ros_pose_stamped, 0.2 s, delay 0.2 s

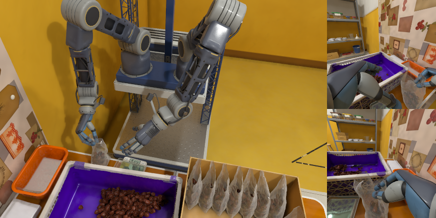R 644 -184 156, 35 60 -72, 87 -50 0, 0, tips 13 29 105, 18 42 105, 3 43 106, -10 39 103. L 663 -26 244, -9 -74 -67, -99 12 0, 81, tips 13 11 103, 17 -85 105, 3 -90 105, -10 -90 102. Camera 1220 199 964, -71 -13 -69, -21 98 2
right_pose: {position: {x: 0.6441, y: -0.1837, z: 0.1560}, orientation: {x: -0.803, y: -0.463, z: -0.325, w: 0.189}}
right_gripper: {position: 0.0003}
right_thumb: {thumb_x: 0.0127, thumb_y: 0.0294, thumb_z: 0.1053}
right_index: {index_x: 0.0177, index_y: 0.0418, index_z: 0.1054}
right_middle: {middle_x: 0.0030, middle_y: 0.0428, middle_z: 0.1063}
right_ring: {ring_x: -0.0104, ring_y: 0.0386, ring_z: 0.1025}
left_pose: {position: {x: 0.6629, y: -0.0258, z: 0.2437}, orientation: {x: 0.605, y: -0.684, z: 0.270, w: 0.305}}
left_gripper: {position: 0.0806}
left_thumb: {thumb_x: 0.0127, thumb_y: 0.0108, thumb_z: 0.1031}
left_index: {index_x: 0.0173, index_y: -0.0853, index_z: 0.1054}
left_middle: {middle_x: 0.0033, middle_y: -0.0896, middle_z: 0.1053}
left_ring: {ring_x: -0.0104, ring_y: -0.0900, ring_z: 0.1021}

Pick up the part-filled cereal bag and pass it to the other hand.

right_pose: {position: {x: 0.6440, y: -0.1820, z: 0.1786}, orientation: {x: -0.803, y: -0.463, z: -0.325, w: 0.189}}
right_gripper: {position: 0.0000}
right_thumb: {thumb_x: 0.0129, thumb_y: 0.0384, thumb_z: 0.1028}
right_index: {index_x: 0.0170, index_y: 0.0362, index_z: 0.1032}
right_middle: {middle_x: 0.0034, middle_y: 0.0395, middle_z: 0.1047}
right_ring: {ring_x: -0.0103, ring_y: 0.0389, ring_z: 0.1024}
left_gripper: {position: 0.0803}
left_thumb: {thumb_x: 0.0128, thumb_y: 0.0109, thumb_z: 0.1026}
left_index: {index_x: 0.0176, index_y: -0.0889, index_z: 0.1040}
left_middle: {middle_x: 0.0032, middle_y: -0.0893, middle_z: 0.1052}
left_ring: {ring_x: -0.0104, ring_y: -0.0903, ring_z: 0.1025}
